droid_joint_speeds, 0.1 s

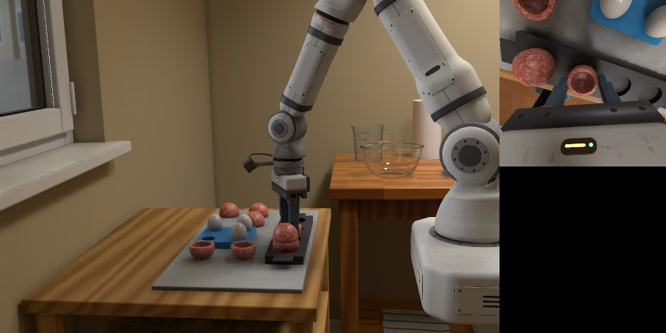R joints 20 24 130 0 26 -45, 430 -136 58, 1 0 -100, 42 -91 0, 52. Torso joints 556. Base. Camera 267 1190 440, 18 -97 -18, -98 -18 -4

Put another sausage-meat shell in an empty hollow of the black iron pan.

[-0.02, 0.03, 0.01, 0.00, -0.04, 0.02, 0.54, 0.000, 0.000, 0.000, 0.00]
